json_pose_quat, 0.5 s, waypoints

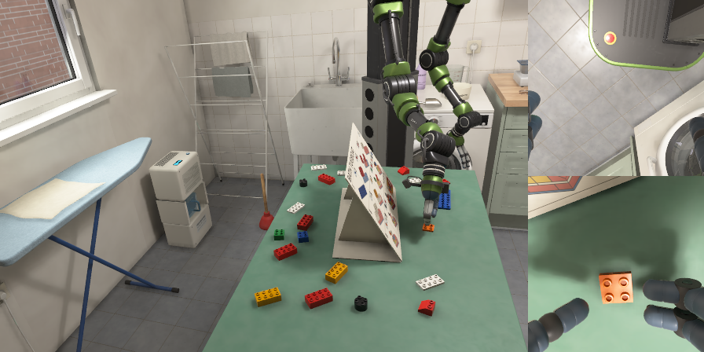R 602 -495 909, 4 -6 -100, -60 80 -7, 42, tips 0 -30 129, 12 29 131, -12 29 131. L 104 219 721, 4 0 -100, -100 0 -4, 126, tips 0 75 145, 12 -74 147, -12 -74 147. Base. Camera 1329 -1341 1627, -82 36 -44, 44 89 -11
{"right": {"position": [0.602, -0.495, 0.909], "rotation": [0.011, -0.315, 0.948, -0.035], "gripper": 0.042, "thumb": [0.000, -0.030, 0.129], "index": [0.012, 0.029, 0.131], "middle": [-0.012, 0.029, 0.131]}, "left": {"position": [0.104, 0.219, 0.721], "rotation": [0.012, -0.706, 0.708, -0.015], "gripper": 0.126, "thumb": [0.000, 0.075, 0.145], "index": [0.012, -0.074, 0.147], "middle": [-0.012, -0.074, 0.147]}, "base": [0.000, 0.000, 0.000]}

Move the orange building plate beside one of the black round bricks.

{"right": {"position": [0.601, -0.494, 0.882], "rotation": [0.012, -0.319, 0.947, -0.031], "index": [0.012, 0.029, 0.130]}}
